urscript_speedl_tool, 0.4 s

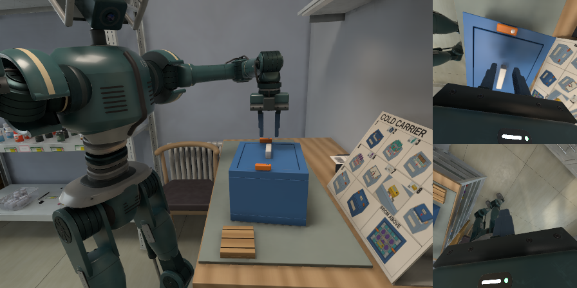R -318 100 317, 0 100 1, -77 0 -64, 0. L 152 223 783, 0 100 -1, 98 0 -21, 34. Base. Camera 445, -2 31 95, 100 5 0

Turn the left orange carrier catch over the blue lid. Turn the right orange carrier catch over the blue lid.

speedl(in_tool([0.002, -0.042, 0.010, 0.00, 0.00, -0.02]), a=5) # right
rq_move(254) # right
speedl(in_tool([0.023, -0.005, 0.003, 0.00, 0.00, -0.18]), a=5) # left
rq_move(175) # left
set_base([0.000, 0.000, 0.000])
